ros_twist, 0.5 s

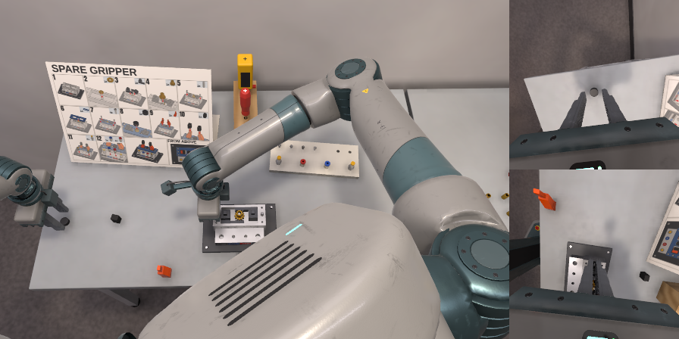R 442 14 75, 0 0 -100, 96 -29 0, 6. L 570 408 36, 0 0 -100, 96 -29 0, 39. Base. Camera 72 36 1053, 42 -15 -90, -31 -95 1

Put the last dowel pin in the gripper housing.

right_twist: {linear: {x: -0.001, y: 0.000, z: -0.001}, angular: {x: 0.00, y: 0.00, z: 0.00}}
right_gripper: {position: 0.000}
left_twist: {linear: {x: 0.000, y: 0.000, z: 0.000}, angular: {x: 0.00, y: 0.00, z: 0.00}}
left_gripper: {position: 0.039}
cmd_vel: {linear: {x: 0.000, y: 0.000}, angular: {z: 0.000}}
